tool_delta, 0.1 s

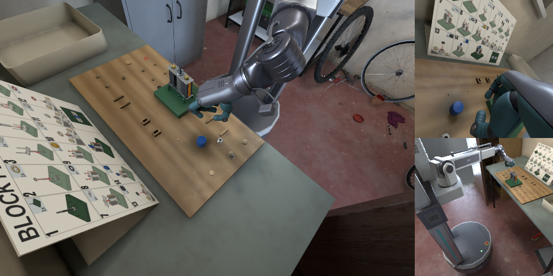R 46 415 300, -4 100 0, -100 -4 6, 11, tips 18 27 104, 18 69 105, 6 36 87, -9 32 78, -18 32 70. Base. Camera 1325, 9 86 50, 99 -11 0

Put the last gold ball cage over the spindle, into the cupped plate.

R527460523500500500500t500500500i500499500m500500500r500500499l500500501 B500500500
